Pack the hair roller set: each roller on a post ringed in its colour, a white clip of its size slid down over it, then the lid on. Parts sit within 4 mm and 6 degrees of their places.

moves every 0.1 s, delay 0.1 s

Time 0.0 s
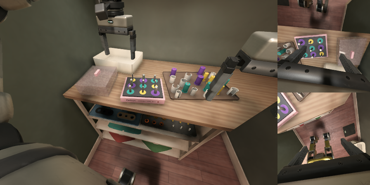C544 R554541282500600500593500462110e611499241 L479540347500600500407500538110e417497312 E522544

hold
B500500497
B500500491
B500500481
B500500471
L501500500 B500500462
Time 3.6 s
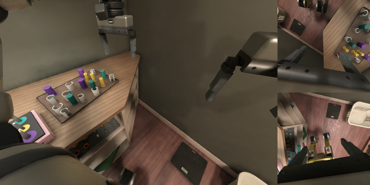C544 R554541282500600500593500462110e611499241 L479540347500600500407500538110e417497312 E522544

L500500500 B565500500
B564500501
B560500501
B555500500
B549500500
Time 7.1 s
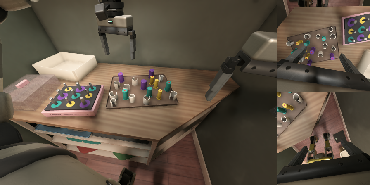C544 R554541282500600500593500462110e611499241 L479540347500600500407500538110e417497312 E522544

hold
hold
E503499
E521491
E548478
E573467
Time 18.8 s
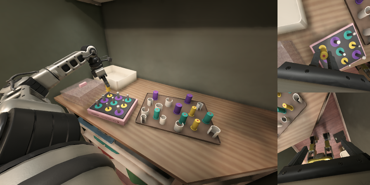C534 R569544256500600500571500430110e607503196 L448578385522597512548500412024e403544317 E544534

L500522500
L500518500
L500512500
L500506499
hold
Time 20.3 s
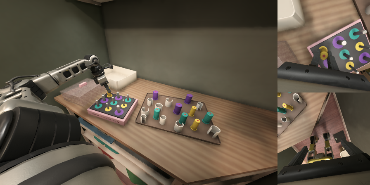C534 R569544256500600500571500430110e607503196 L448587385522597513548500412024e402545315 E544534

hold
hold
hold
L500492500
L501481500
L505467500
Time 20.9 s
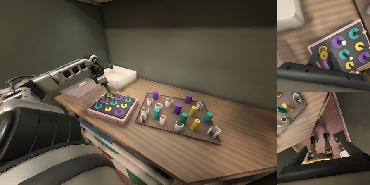C534 R569544256500600500571500430110e607503196 L448586385522597512548500412034e402545315 E544534

L510457499500499500500
L526464498500498499500
L543479497501498498519
L552493497501497497500
L555502496502497497500
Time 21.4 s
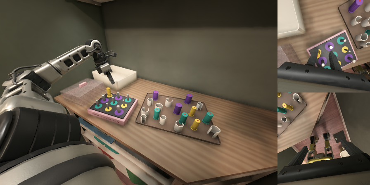C534 R569544256500600500571500430110e607503196 L462569384524596514550500414053e408537322 E544534

L556506496502497497500
L556507496502497496500
L555507497502496496500e523480516
L555507497502496496500
L555505497503497496500
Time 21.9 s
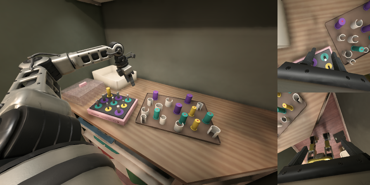C534 R569544256500600500571500430110e607503196 L493572382528594519556500417053e420526331 E544534

L555507496503497496500
L556506497503496496500
L556506497502496497500
L555506497502497497500e545485512
L555506497503497496500
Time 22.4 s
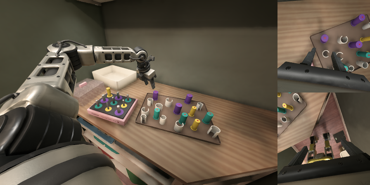C534 R569545256500600500571500430110e607503196 L524575379532591525561500421053e442518340 E544534

L555505497503497496500
L555506497503497497500
L555506497503496497500
L555506497503496497500
L555506497503497497500
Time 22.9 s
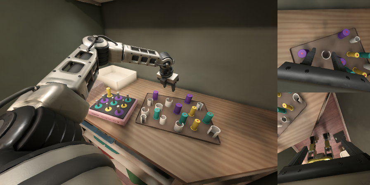C534 R569545256500600500571500430110e607503196 L554579377536588532567500425053e469517341 E544534

L554506497503498497500
L549508497502498498500
L542511498
L528512499
L513511500
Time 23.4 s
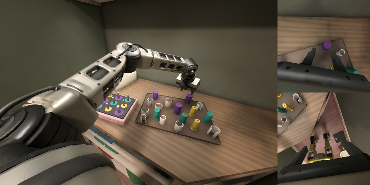C534 R569545256500600500571500430110e607503196 L579583375537586535569500428053e491522336 E544534

L504507501
hold
hold
hold
hold
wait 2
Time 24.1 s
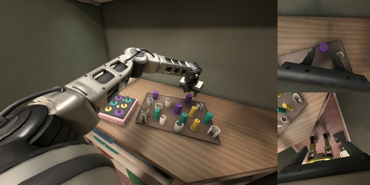C534 R569545256500600500571500430110e607503196 L583587375537586535569500428053e495525335 E544534

L503507504
L506515508
L508522510
L509522510
L508518507
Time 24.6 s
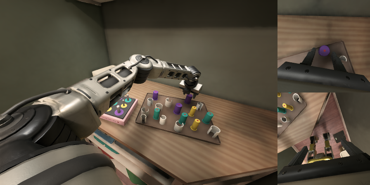C534 R569545256500600500571500430110e607503196 L586595379537586535569500428053e501532332 E544534

L505511505
L502505503
hold
hold
L500500500500500500481
L500500500
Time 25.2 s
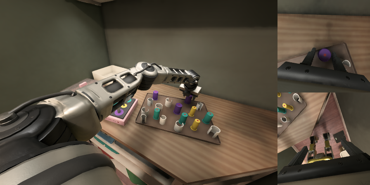C534 R569545256500600500571500430110e607503196 L587598380537586535569500428053e503536330 E544534

hold
hold
L500498500
L499490500
L496479500
L486469500
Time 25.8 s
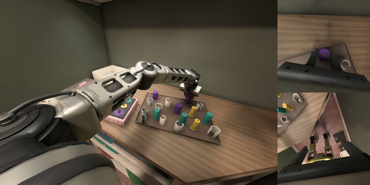C534 R569545256500600500571500430110e607503196 L587595380537586535569500428036e502533331 E544534

L473465500e467467516
L460472500
L452482499
L448489499
L447491499
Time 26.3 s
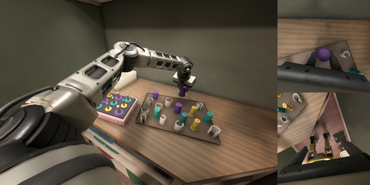C534 R569544256500600500571500430110e607503196 L568580380538585536569500428036e477518340 E544534

L447492499
L447492500
L447492500
L447492500e448500494
L447492500
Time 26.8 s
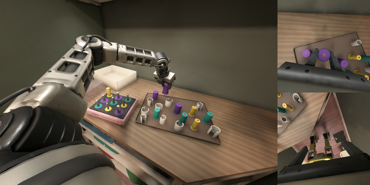C534 R569544256500600500571500430110e607503196 L539576380538586536569500428036e447516340 E544534

L447492499
L447493499e450522486
L447492500
L446492501
L446491500
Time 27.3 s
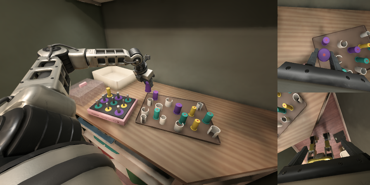C534 R569545256500600500571500430110e607503196 L510571380538585536569500428036e420527332 E544534

L447491500
L447492500
L446492500
L447492500
L453496500e485525478
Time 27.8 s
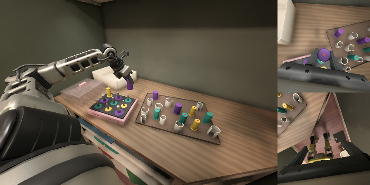C534 R569545256500600500571500430110e607503196 L481567380538585536569500428036e404542317 E544534

L460500500
L474505501
L486508501
hold
L499501500
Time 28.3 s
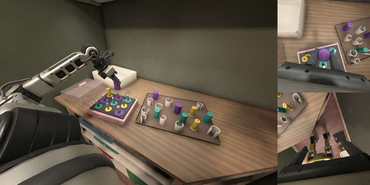C534 R569545256500600500571500430110e607503196 L466568380538586535569500428036e400549311 E544534

L500500500
hold
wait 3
L500506500
L500512500
L500516500
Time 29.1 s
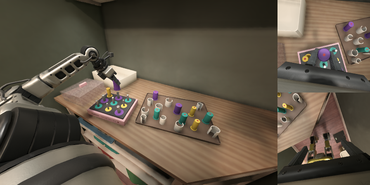C534 R569545256500600500571500430110e607503196 L466570380537586535569500428036e400549310 E544534

L500517500
L500518499
L500519499e499506496
L500521500e499506496
L500521500e499503497
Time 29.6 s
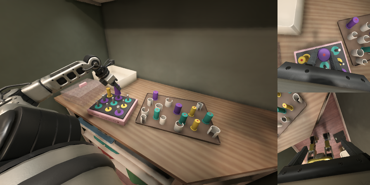C534 R569545256500600500571500430110e607503196 L466580380537586536569500428036e399551308 E544534

L500518499e499503497
L500512500
L500506500
hold
hold
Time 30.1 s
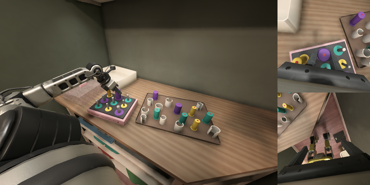C534 R569545256500600500571500430110e607503196 L466587380538585536569500428036e398552307 E544534

L499502500499500501510
hold
hold
hold
L501498499
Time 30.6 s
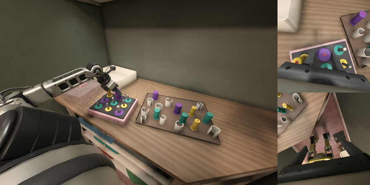C534 R569545256500600500571500430110e607503196 L466587380537586535569500428046e398552307 E544534

L501489500
L501479500
L503467499
L508459497
L522465492499500501500
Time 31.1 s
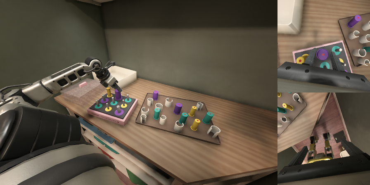C534 R569545256500600500571500430110e607503196 L467576379537586535569500428046e399549310 E544534

L537477487
L545492485498500502500
L548502484498500502500
L549506483498500503500
L548507483497500503500
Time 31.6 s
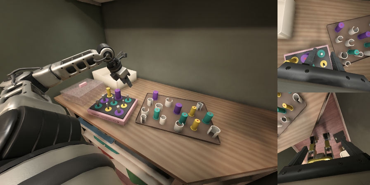C534 R569545256500600500571500430110e607503196 L489569372534588533569500428046e409536323 E544534

L548507483497500502500
L548506483498500502500e535470523
L549506483498501502500
L548505484498500502500
L548507483497500502500
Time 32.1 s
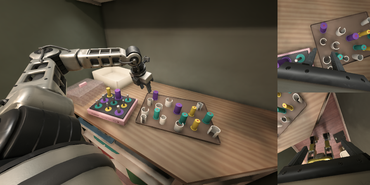C534 R569545256500600500571500430110e607503196 L513572363529591529569501427046e425523334 E544534

L549506483497500502500
L549506483498500502500e552484509
L548506483498500502500e553486505
L548506483498501502500e553492502
L549506483497501502500e553495498
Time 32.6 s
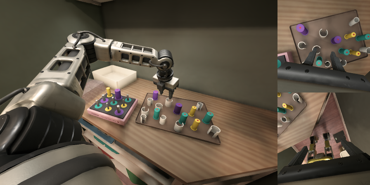C534 R569545256500600500571500430110e607503196 L542576353524594524569501428046e460513341 E544534

L548506483497500502500
L548505483498500502500
L548506483498500502500
L549507483498500502500
L548507483
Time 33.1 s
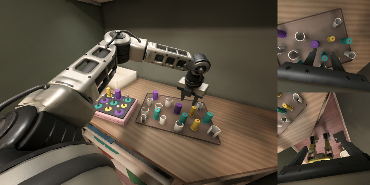C534 R569544256500600500571500430110e607503196 L569579343520596519569500428046e490514335 E544534

L547507484499500501500
L541509486
L533512489
L521511494
L510510498
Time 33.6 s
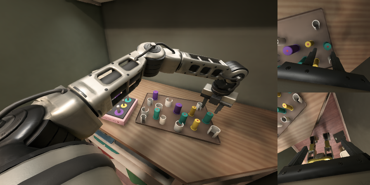C534 R569544256500600500571500430110e607503196 L591585335518597518569501428046e510522323 E544534

L503506500
hold
hold
hold
hold
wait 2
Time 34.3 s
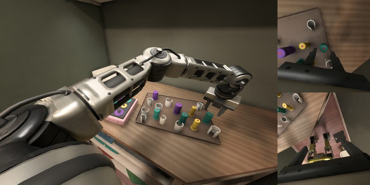C534 R569544256500600500571500430110e607503196 L592587335518597518569500428046e511523323 E544534

L501507503
L502516505499500500500
L504522505
L504523504
L503518503
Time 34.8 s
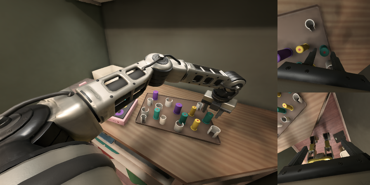C534 R569544256500600500571500430110e607503196 L594595337518597517569500428046e513529322 E544534

L502511502
L501506501
hold
hold
L500499500500500500481
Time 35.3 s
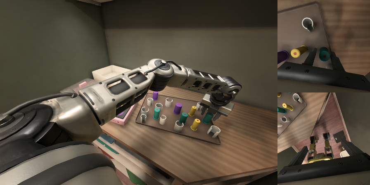C534 R569544256500600500571500430110e607503196 L594599337518597517569500428046e514531321 E544534

hold
L500500500
hold
L500498500
L500489500
L500478500
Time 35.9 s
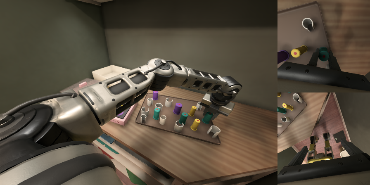C534 R569544256500600500571500430110e607503196 L594597337518597517569500428030e514530321 E544534

L497464501
L491456503
L477460507
L462470511e461472523
L453481515
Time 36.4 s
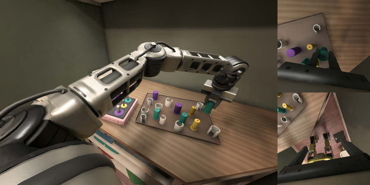C534 R569544256500600500571500430110e607503196 L587578340519597518569500428030e507520325 E544534

L450490516
L448495516
L448496516
L448496516
L448495517
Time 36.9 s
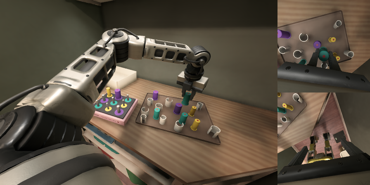C534 R569544256500600500571500430110e607503196 L557573349519597518569500428030e474512339 E544534

L448495516
L448495516e449502502
L448495516e449504498
L449495516e450507495
L449495516
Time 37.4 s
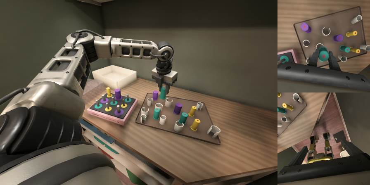C534 R569544256500600500571500430110e607503196 L528570358519597517569499428030e446514339 E544534

L449494516
L449495516
L449495516
L449494516
L450495516
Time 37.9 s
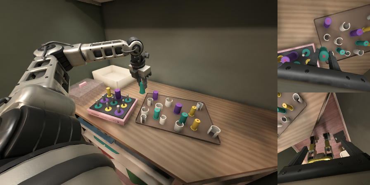C534 R569544256500600500571500430110e607503196 L499567367519597517569499428030e422524333 E544534

L454499514
L461503512
L475506508
L488507504500500500500
L496505501
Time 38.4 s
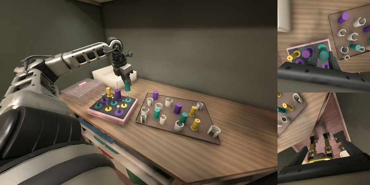C534 R569544256500600500571500430110e607503196 L482568373519597517569499427030e412532326 E544534

hold
hold
hold
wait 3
L500506500
L501513500
